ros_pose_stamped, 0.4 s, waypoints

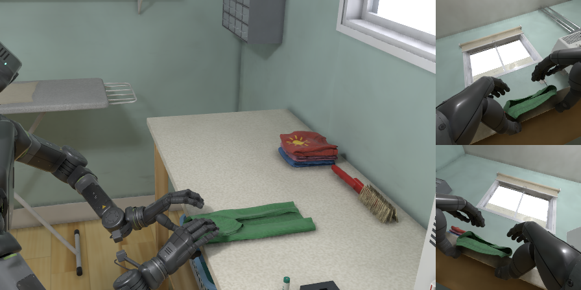R 542 -46 873, 86 43 -28, 31 0 95, 76, tips 16 1 124, 21 91 125, 4 91 125, -13 92 122, -28 93 108. L 542 55 872, 86 -42 -29, -31 0 -95, 75, tips 15 -1 124, 21 -91 125, 4 -91 125, -13 -92 121, -27 -90 109. Base. Camera 240 -1147 1638, 27 88 -40, 96 -28 3
right_pose: {position: {x: 0.5423, y: -0.0464, z: 0.8733}, orientation: {x: 0.467, y: 0.651, z: 0.530, w: 0.279}}
right_gripper: {position: 0.0756}
right_thumb: {thumb_x: 0.0157, thumb_y: 0.0008, thumb_z: 0.1244}
right_index: {index_x: 0.0211, index_y: 0.0913, index_z: 0.1254}
right_middle: {middle_x: 0.0041, middle_y: 0.0915, middle_z: 0.1254}
right_ring: {ring_x: -0.0127, ring_y: 0.0923, ring_z: 0.1219}
right_little: {little_x: -0.0276, little_y: 0.0935, little_z: 0.1077}
left_pose: {position: {x: 0.5417, y: 0.0551, z: 0.8721}, orientation: {x: -0.471, y: 0.648, z: -0.526, w: 0.283}}
left_gripper: {position: 0.0750}
left_thumb: {thumb_x: 0.0148, thumb_y: -0.0014, thumb_z: 0.1243}
left_index: {index_x: 0.0213, index_y: -0.0914, index_z: 0.1253}
left_middle: {middle_x: 0.0035, middle_y: -0.0914, middle_z: 0.1249}
left_ring: {ring_x: -0.0128, ring_y: -0.0919, ring_z: 0.1212}
left_little: {little_x: -0.0272, little_y: -0.0905, little_z: 0.1087}
base: {forward: 0.0000, left: 0.0000, turn_left: 0.000}

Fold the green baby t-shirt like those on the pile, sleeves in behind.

right_pose: {position: {x: 0.5411, y: -0.0471, z: 0.8792}, orientation: {x: 0.469, y: 0.651, z: 0.528, w: 0.279}}
right_gripper: {position: 0.0615}
right_thumb: {thumb_x: 0.0147, thumb_y: 0.0008, thumb_z: 0.1244}
right_index: {index_x: 0.0211, index_y: 0.0764, index_z: 0.1255}
right_middle: {middle_x: 0.0041, middle_y: 0.0763, middle_z: 0.1255}
right_ring: {ring_x: -0.0127, ring_y: 0.0775, ring_z: 0.1219}
right_little: {little_x: -0.0276, little_y: 0.0788, little_z: 0.1094}
left_pose: {position: {x: 0.5399, y: 0.0553, z: 0.8784}, orientation: {x: -0.473, y: 0.648, z: -0.527, w: 0.281}}
left_gripper: {position: 0.0580}
left_thumb: {thumb_x: 0.0150, thumb_y: -0.0052, thumb_z: 0.1243}
left_index: {index_x: 0.0213, index_y: -0.0786, index_z: 0.1253}
left_middle: {middle_x: 0.0036, middle_y: -0.0779, middle_z: 0.1249}
left_ring: {ring_x: -0.0127, ring_y: -0.0786, ring_z: 0.1212}
left_little: {little_x: -0.0271, little_y: -0.0798, little_z: 0.1092}
base: {forward: 0.0005, left: -0.0004, turn_left: 0.000}
